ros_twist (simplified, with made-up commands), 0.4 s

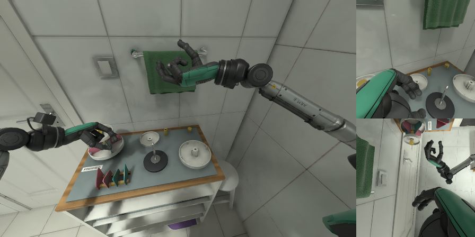R 486 -63 496, 63 56 55, -10 75 -65, 62, tips 15 8 124, 24 85 126, 6 86 125, -10 40 66, -21 39 60. L 451 174 216, -8 -63 -77, -98 17 -4, 24, tips 15 -27 124, 24 -66 126, 7 -67 125, -10 -40 66, -21 -39 60. Base. Camera 114 -15 554, 79 -15 -60, -17 -98 1

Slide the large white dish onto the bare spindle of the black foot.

right_twist: {linear: {x: 0.060, y: -0.068, z: -0.030}, angular: {x: 1.36, y: 1.19, z: 0.10}}
right_gripper: {position: 0.062}
right_thumb: {thumb_x: 0.000, thumb_y: 0.000, thumb_z: 0.000}
right_index: {index_x: 0.000, index_y: 0.000, index_z: 0.000}
right_middle: {middle_x: 0.000, middle_y: 0.000, middle_z: 0.000}
right_ring: {ring_x: 0.000, ring_y: 0.000, ring_z: 0.000}
right_little: {little_x: 0.000, little_y: 0.000, little_z: 0.000}
left_twist: {linear: {x: -0.032, y: 0.011, z: -0.078}, angular: {x: 0.17, y: 0.03, z: -0.25}}
left_gripper: {position: 0.024}
left_thumb: {thumb_x: 0.000, thumb_y: 0.000, thumb_z: 0.000}
left_index: {index_x: 0.000, index_y: 0.000, index_z: 0.000}
left_middle: {middle_x: 0.000, middle_y: 0.000, middle_z: 0.000}
left_ring: {ring_x: 0.000, ring_y: 0.000, ring_z: 0.000}
left_little: {little_x: 0.000, little_y: 0.000, little_z: 0.000}
cmd_vel: {linear: {x: 0.000, y: 0.000}, angular: {z: 0.000}}
